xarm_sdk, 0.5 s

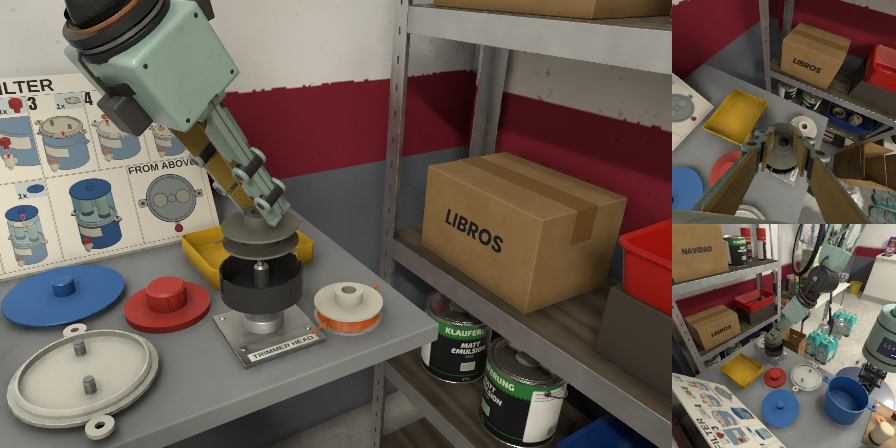R 600 -499 180, 18 -54 -83, -95 -32 1, 36. Camera 46 -275 423, 78 -47 -42, -51 -86 1
arm.set_servo_cartesian([600.3, -498.6, 179.6, 179.5, -34.3, -71.0])
arm.set_gripper_position(173)

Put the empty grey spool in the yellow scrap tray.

arm.set_servo_cartesian([698.6, -524.4, 191.1, 179.3, -35.2, -68.4])
arm.set_gripper_position(121)
